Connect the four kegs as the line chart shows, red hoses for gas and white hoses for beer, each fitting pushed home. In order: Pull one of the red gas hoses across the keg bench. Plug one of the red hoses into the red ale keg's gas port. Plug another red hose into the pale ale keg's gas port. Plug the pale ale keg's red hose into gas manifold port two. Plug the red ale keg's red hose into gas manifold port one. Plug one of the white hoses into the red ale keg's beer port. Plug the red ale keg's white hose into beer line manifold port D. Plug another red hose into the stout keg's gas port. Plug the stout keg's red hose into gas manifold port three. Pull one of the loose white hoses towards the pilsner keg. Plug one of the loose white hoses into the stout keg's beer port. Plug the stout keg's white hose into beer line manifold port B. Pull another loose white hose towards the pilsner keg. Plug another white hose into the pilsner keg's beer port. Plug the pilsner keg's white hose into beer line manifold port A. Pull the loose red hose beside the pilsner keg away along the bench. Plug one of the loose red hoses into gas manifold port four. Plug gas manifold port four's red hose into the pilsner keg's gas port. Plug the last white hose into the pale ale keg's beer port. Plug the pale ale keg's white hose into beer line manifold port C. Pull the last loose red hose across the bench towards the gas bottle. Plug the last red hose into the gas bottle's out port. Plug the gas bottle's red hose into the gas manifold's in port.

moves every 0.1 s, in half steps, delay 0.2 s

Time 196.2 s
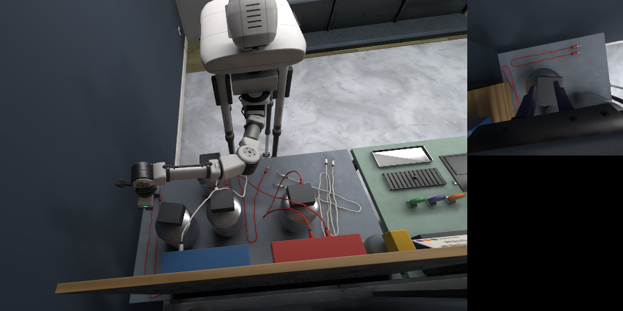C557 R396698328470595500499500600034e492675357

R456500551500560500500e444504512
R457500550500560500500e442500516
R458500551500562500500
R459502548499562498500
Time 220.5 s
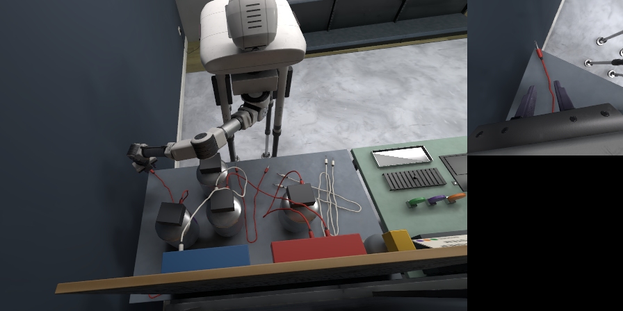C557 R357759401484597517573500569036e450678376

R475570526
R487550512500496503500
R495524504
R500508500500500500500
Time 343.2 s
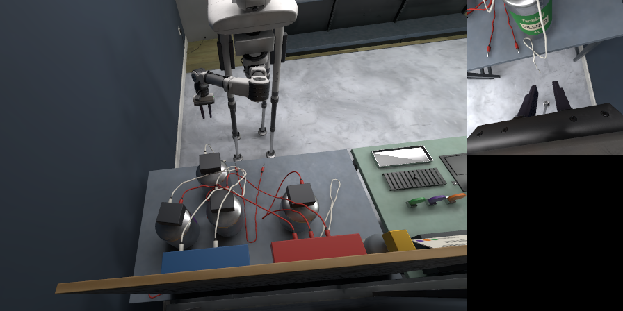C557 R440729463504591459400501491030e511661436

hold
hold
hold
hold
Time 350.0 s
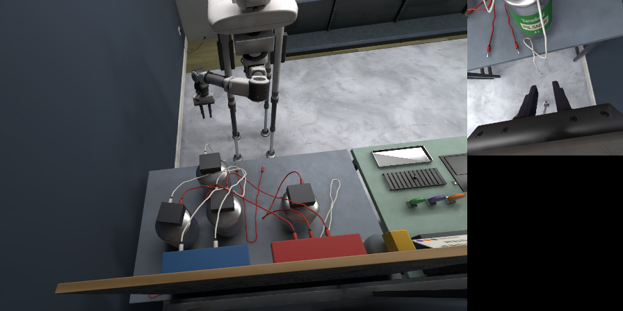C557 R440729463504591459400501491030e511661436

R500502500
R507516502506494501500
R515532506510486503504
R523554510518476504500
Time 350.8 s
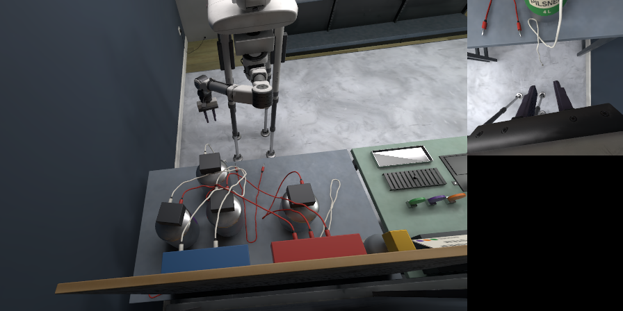C557 R446744466508597475405500469037e517671432

R532582516525462514503e574572495
R531582514525462516500e576576505
R530582513525462516500e588576511
R529582508524462519500
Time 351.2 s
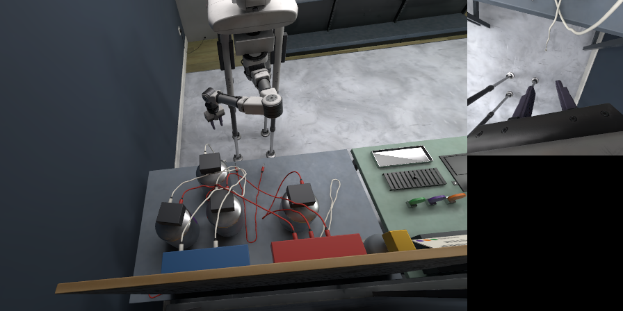C557 R453761469503600495417500445042e530686432

R528584507523462520504
R528584507521462522500
R527584502520462523500e602576559
R526584498516462525500e600574573
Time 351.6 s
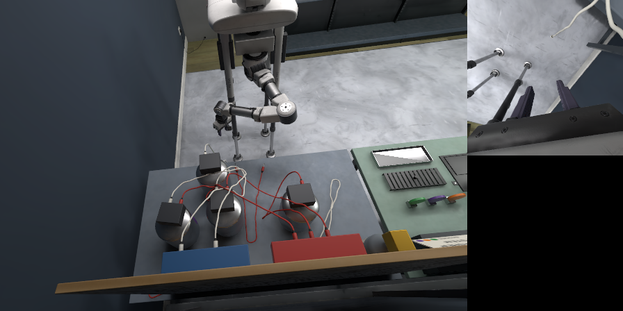C557 R458778471488599510435500424046e550703438

R526586495515464526503
R524586492514464529500e603600618
R524588489513464530500e593610640
R524590485511464532500e574592639
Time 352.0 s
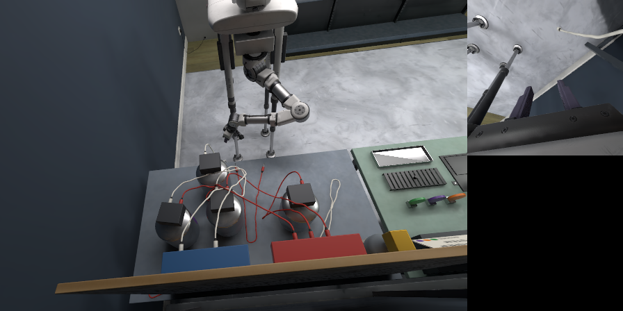C557 R463795470467593516456500410049e571720456

R523590480508466531500
R524592475507466532500
R525592474507468532500
R524594469506468535500
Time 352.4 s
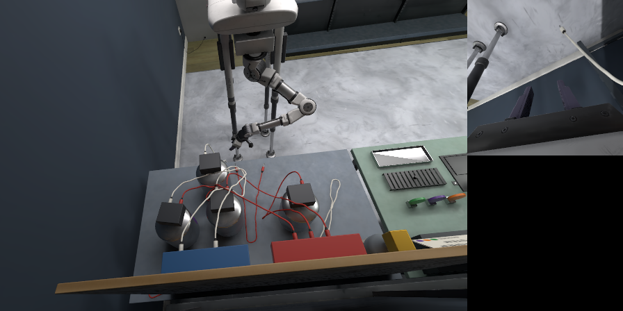C557 R467814466443582511480500402049e583735481

R525594466502468536500e500540557
R527594462498468534500e486576601
R525590464498468531500e462610646
R522584466496470531500
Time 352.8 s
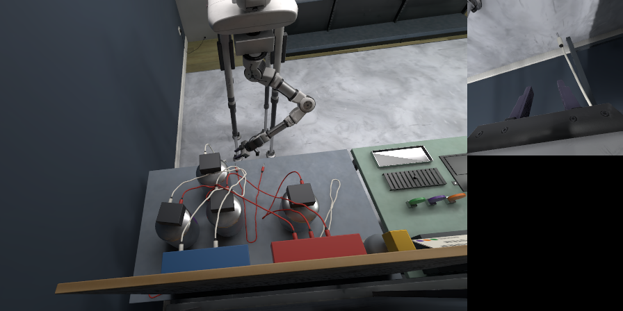C557 R473833460424565498502500400049e583745496

R522582466494472529500e404612642
R518566471494478525500e406586601
R512544479494484519500
R507524490
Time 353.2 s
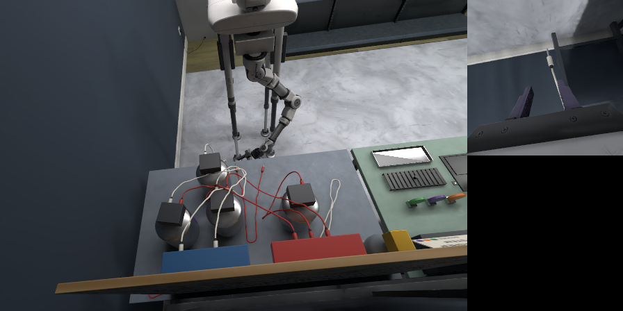C557 R477849453414548481522500402049e567767524

R502510496500496503500
hold
hold
hold
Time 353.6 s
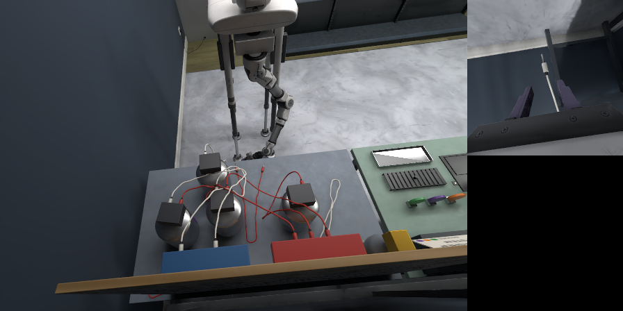C557 R477852451413543477526500403049e562770527

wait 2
R484510495499500498497
R467522490499500498493
R448530484
R444534482500500500488
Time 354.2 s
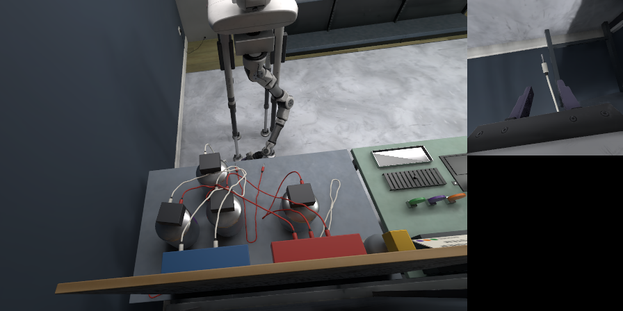C557 R475853451413544476526500403049e560772526

R440536480
R444536482
R449530486
R458524487
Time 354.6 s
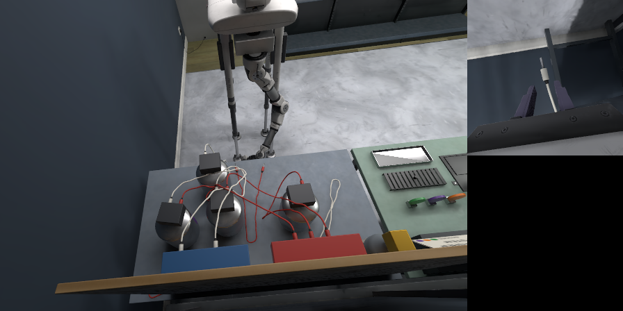C557 R464860447413543477526500403037e549778520

R464520489
R471516492
R484508495
hold
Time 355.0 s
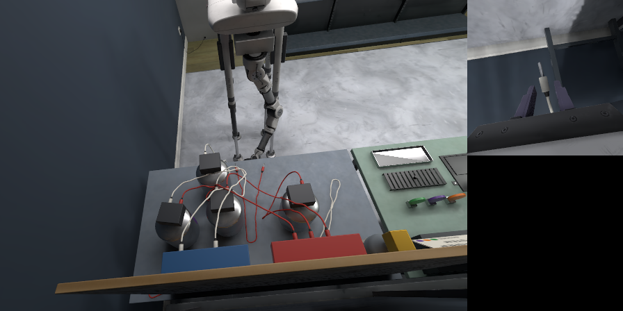C557 R456865445413544476526500403037e541781517

hold
hold
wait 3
R500500500500500500464
hold
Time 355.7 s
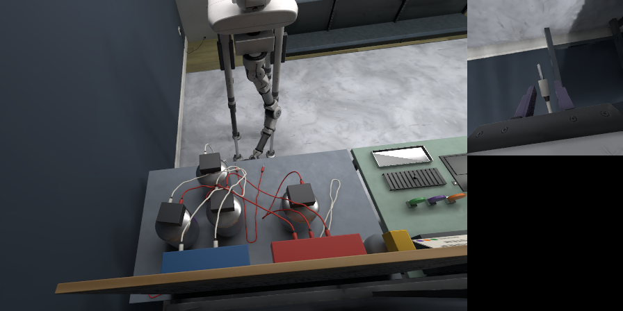C557 R454866444413544476526500403037e541782517

hold
hold
hold
hold
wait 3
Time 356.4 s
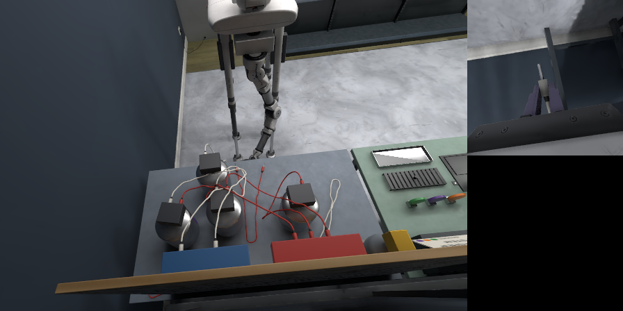C557 R454866444413544476526500403015e541782517

hold
R513488510502504496500
R530472523504510492500
R553450538504516485500
R565434546504518479500
R572418553504524475500
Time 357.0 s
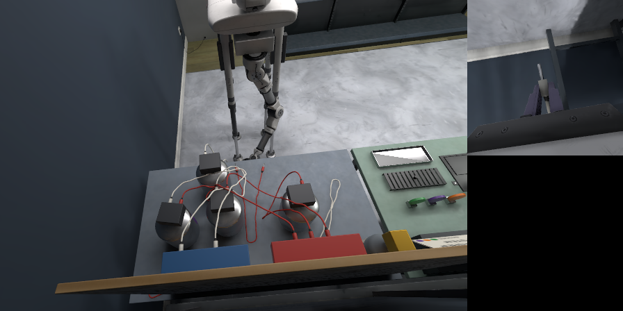C557 R458862447414548481522500402015e552776516

R571406552504528472500
R565402544503532468500e609372418
R556400535502532466500e580378420
R546404525499534466500
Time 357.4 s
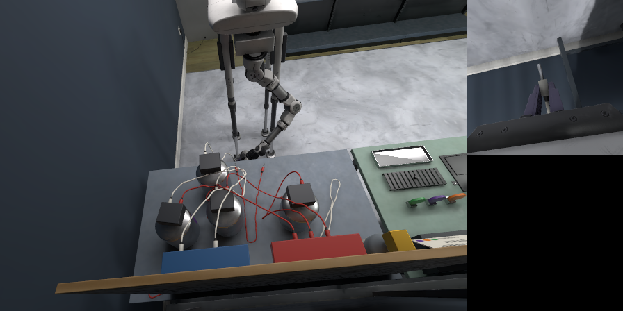C557 R473845458423564496505500400015e579753503

R539406516498534467500
R530408507495534466500
R527408502493534468500
R525406494490536467500e502412423
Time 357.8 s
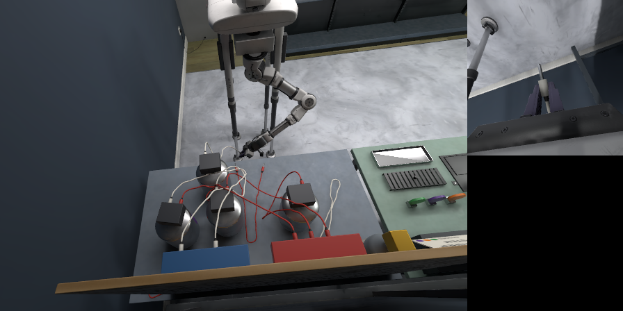C557 R482826462442580511482500402015e588733490

R525404486489536468500e494406419
R523402480487536470500e487404422
R525400476486534471500e481400432
R524398469484534472500
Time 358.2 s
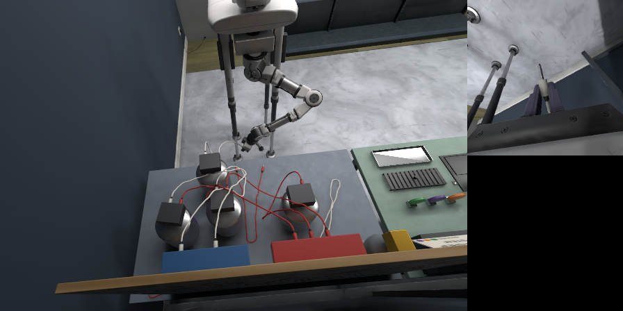C557 R487806461465592516458499409015e587715475

R524396462482536473500
R522394453482536476500
R522392449482536476500e474392472
R518388441479536478500e470390483
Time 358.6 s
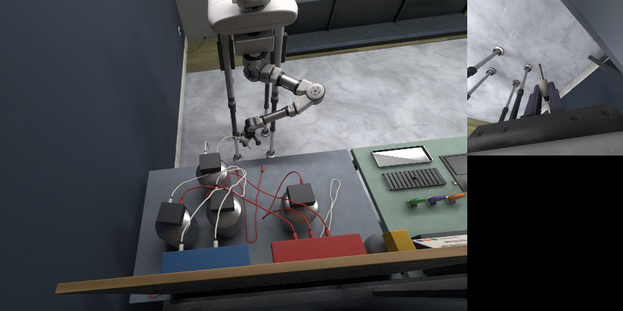C557 R492785454487599510437499423015e583693465

R516384435477538480500
R513382430477536482500
R509382426478534484500e491442512
R505384424478532487500e496468511
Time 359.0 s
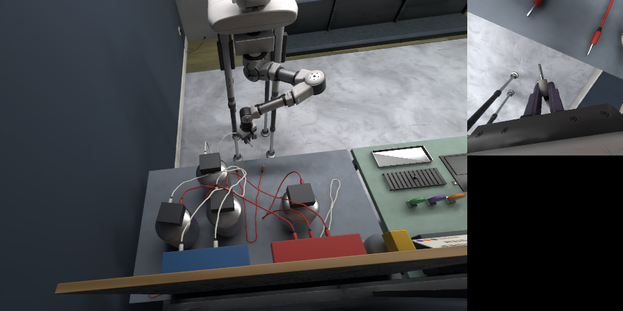C557 R496762443503600496419500442015e578673464

R503386420477532490500e500490507
R500386417478530491500e500500500
R496386415480528493500
R492388413480528493500
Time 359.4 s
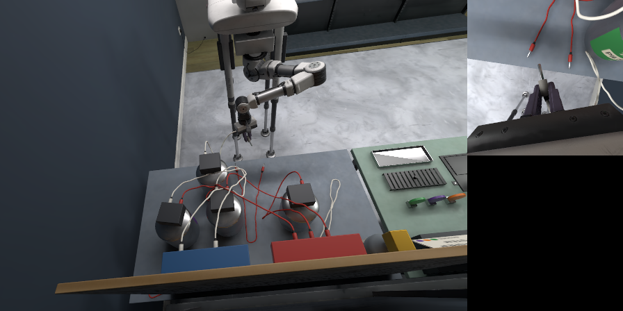C557 R496738427508597479407500462015e577668465

R492390413481528494500e488500487
R491398422482524496500e490510483
R494412432483522498500e490502487
R496432448486516498500e492488496
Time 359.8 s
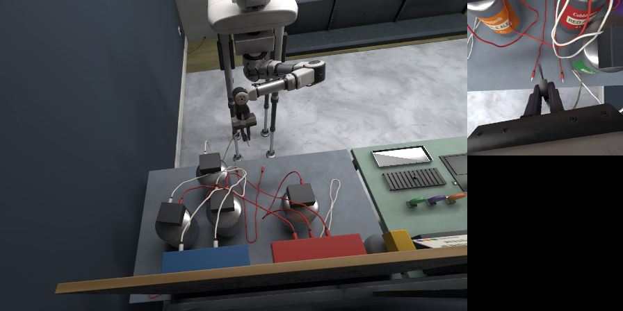C557 R494716411507593465402500481015e575667463

R498454467492510499500e494490499
R500476483496506501500e497496500
R501486494
hold
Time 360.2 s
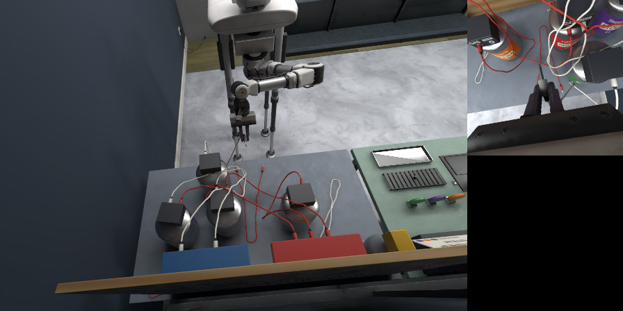C557 R493704401504590457400500491015e573666462

R502494503
hold
hold
hold
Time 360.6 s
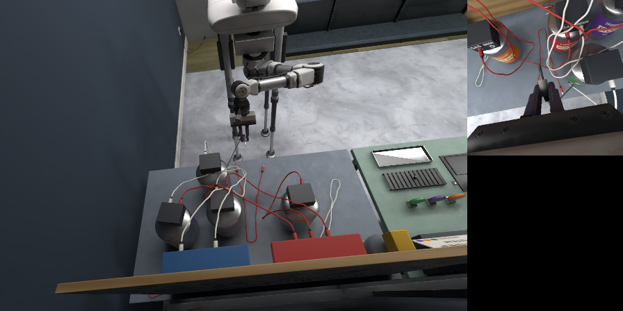C557 R493704401504590456400500492015e573666462

hold
hold
hold
hold
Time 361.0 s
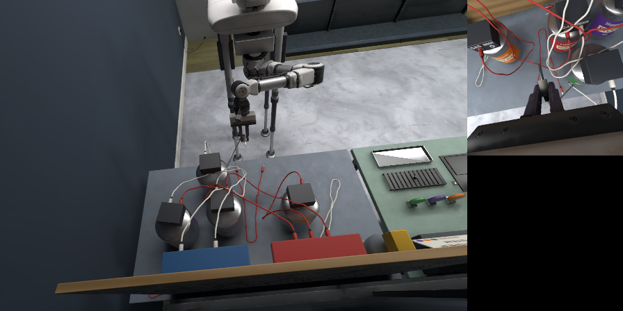C557 R493703401504590456400500492015e573666462

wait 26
R500498503503500500500
R497506510507500500500
R493518518513500500500
R486532528522500503500
R479546536530500503500
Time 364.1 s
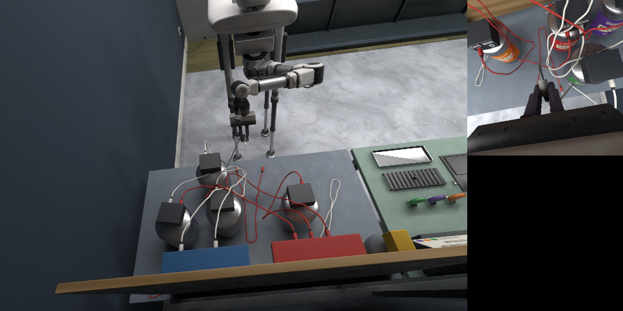C557 R493704402504591458400500492015e573666461

R476554541534500502500e485524474
R475560544535500504500e484524475
R477556542532500503500
R479548536530500503500
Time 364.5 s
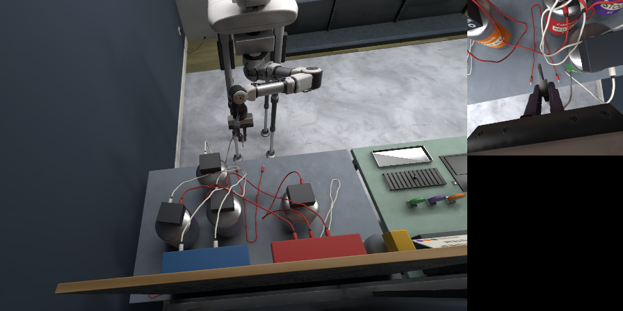C557 R489714409502597477400500491015e570671456

R485534526522500503500
R490524517514500502500
R494510509
R498504504503500500500
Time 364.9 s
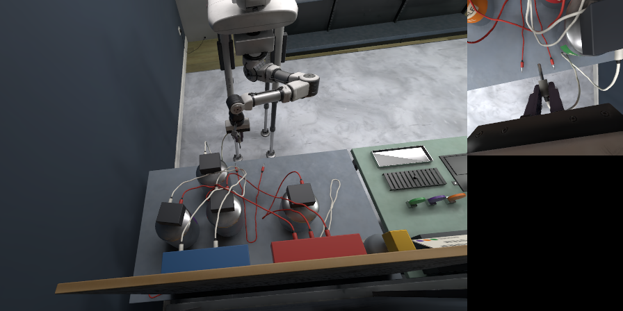C557 R485723416500600496400500491015e568675453

R500500500
hold
hold
hold
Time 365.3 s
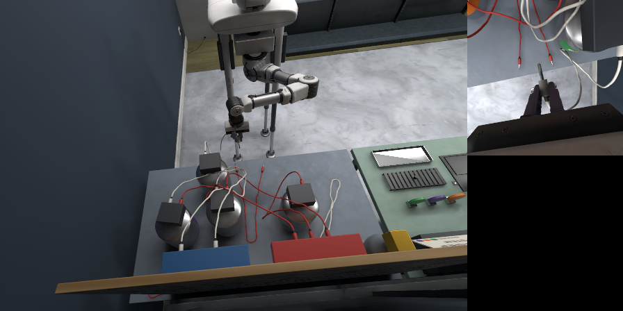C557 R485724416500600498400500491015e568676452

hold
R516502505500492500500
R536506511497482500500
R559508518497468500500e544496545
R572512523497460500500e556494561
R583516528497454500500e558494571
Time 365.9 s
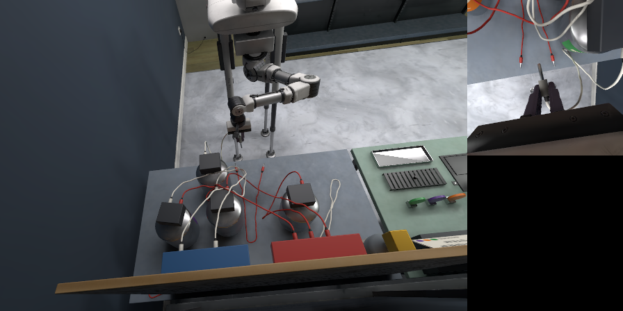C557 R489724418501600496401500483015e573676457

R587520530497450500500
R587524532499450498500
R582528533499450498500
R579534536499450498500
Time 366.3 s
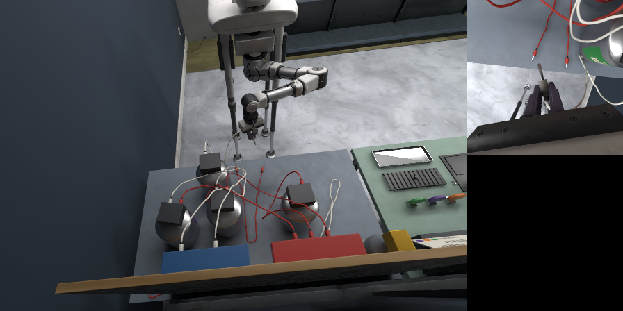C557 R506728423502600495413499452015e585676472

R578540537499450498500e540510580
R572548539499452498500e532508576
R569552538499452498500
R563554540499454498500
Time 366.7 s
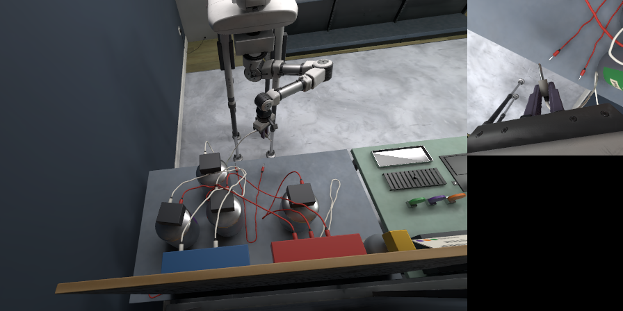C557 R522735430505600495435500424015e593678488

R560554540500454500500
R557552540502458499500
R555548536502460499500
R543538528499470498500
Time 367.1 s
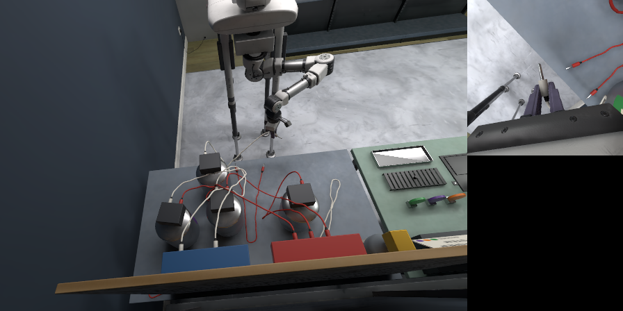C557 R535747438507600496463499407015e598683503

R529524518499478498500
R514512509
hold
R501498502
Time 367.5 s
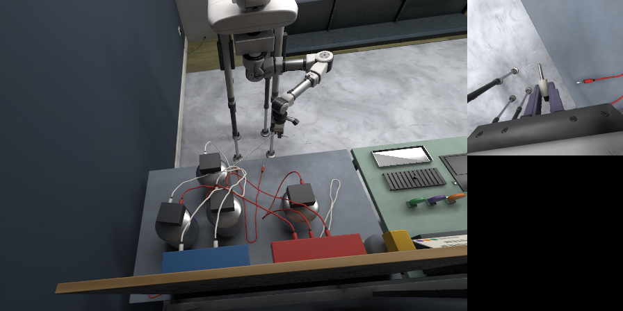C557 R542754443509600498482499402015e600686510

hold
hold
hold
R504498502
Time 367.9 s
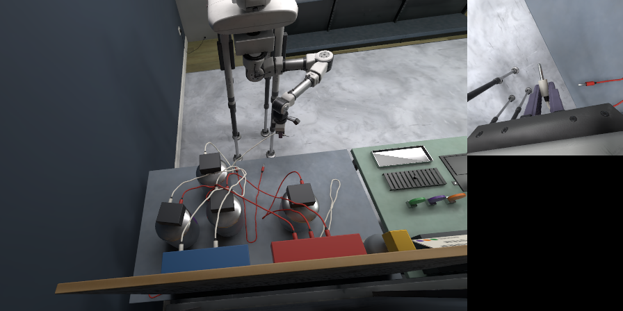C557 R543754444509600498482500402015e600686510

R506496505e499494508
R509496506501498502500e501492514
R509496506
R510496507
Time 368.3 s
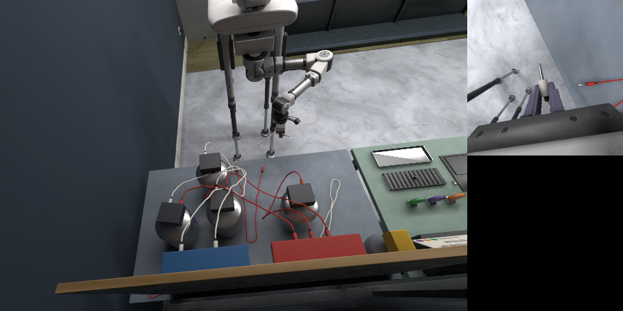C557 R544753444509600498482500402015e600685512

R510496507
R510496507
R511496504
R511498504
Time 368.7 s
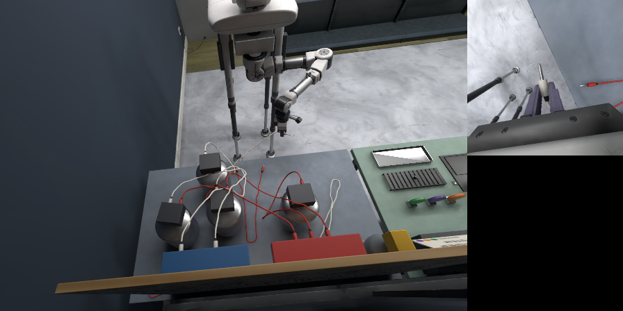C557 R546753446508600499483500401015e600685515

R512498506
R510496507
R509496506
R509496506
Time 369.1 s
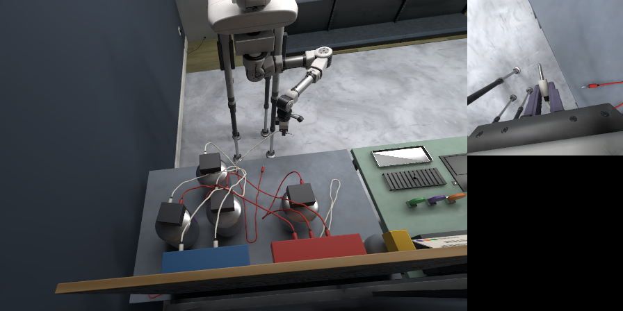C557 R548752447508600499483500401015e600684518

R511496504
R510496507
R510496507
R509496506
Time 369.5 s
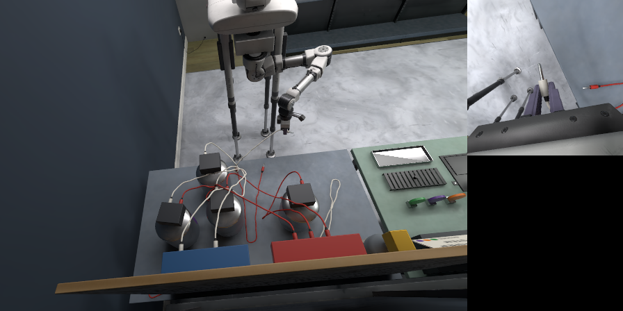C557 R550751448508600499483500401015e600684521

R511496504
R511496504
R512496506
R512498506
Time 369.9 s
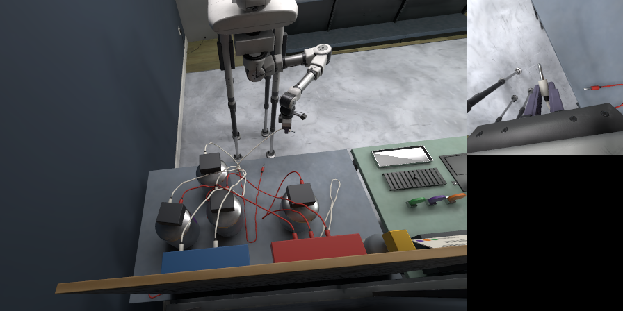C557 R552750449508600499483500401015e600684523

R510498507
R509496506
R509496506
R511496504
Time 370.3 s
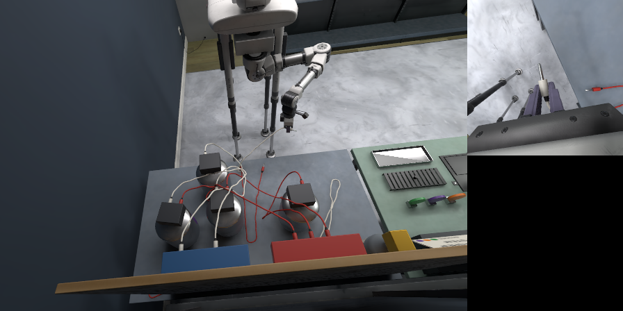C557 R554750450508600499483500401015e600684526

R512496506
R512496506
R509496506
R509496506
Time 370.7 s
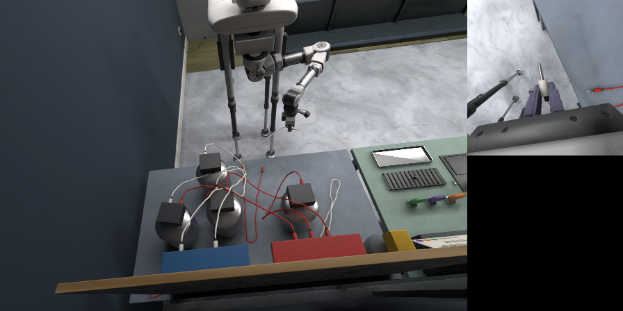C557 R556749451508600499483500401015e599684529

R509496506e498492514
R512498506
R510498507
R509496506
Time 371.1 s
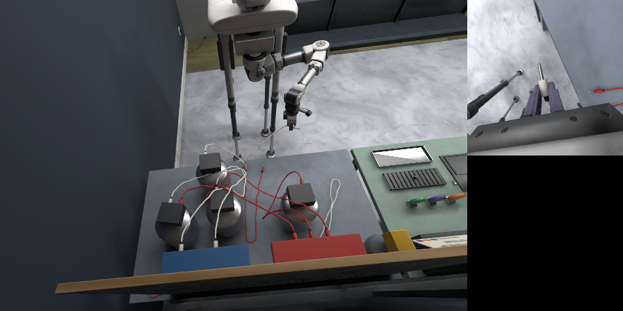C557 R558748452508600499483500401015e599683532

R509496506
R511496504
R511496504
hold
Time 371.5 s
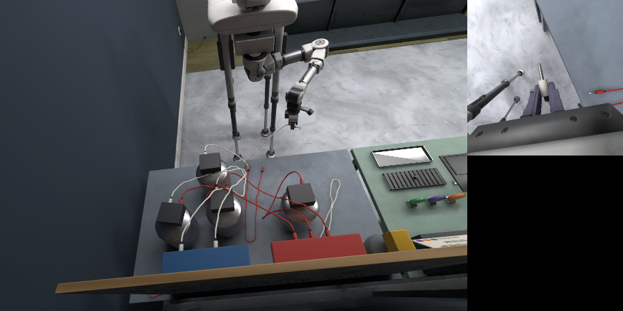C557 R561748454508600499483500401015e598683534

R502500503
hold
hold
hold
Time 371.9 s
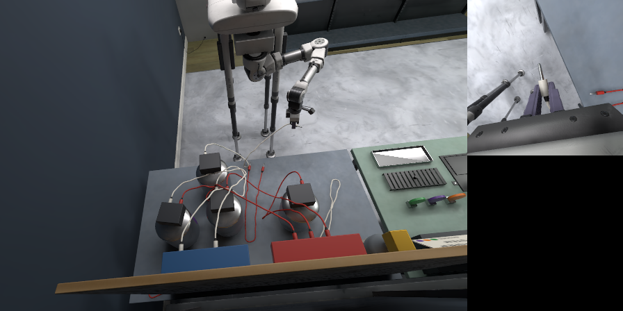C557 R562747454508600499483500401015e598683535

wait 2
R494482492499506498500
R487462482498514494500
R478434471498524491500
R470416463497530490500e496448451
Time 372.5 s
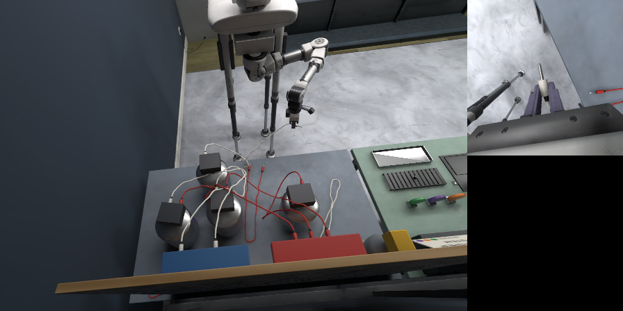C557 R561744453510599498479500402015e598681533

R461404452496536488500e493440440
R452402446495540486500e490444430
R446410441494544489500e486452425
R442420439493544490500
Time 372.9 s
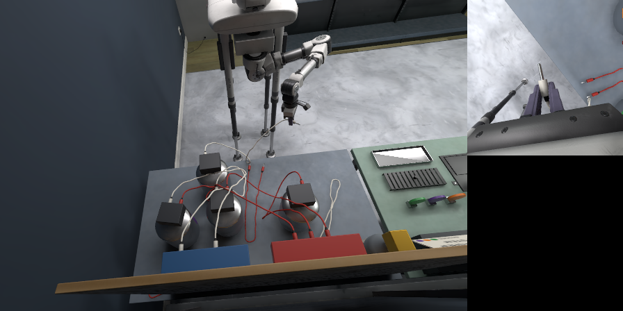C557 R553726444517598492456500410015e597670521

R439430436493544490500
R435438436493544490500
R431448434492546493500
R430456433492546496500e474480425
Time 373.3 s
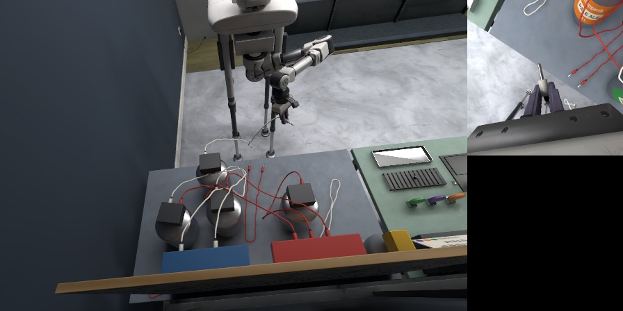C557 R540711431520596482430501428015e593663505

R426464431492544496500
R423468430492544496500e474506412
R423472430492546496500e474528405
R424472432490546497500e471526414
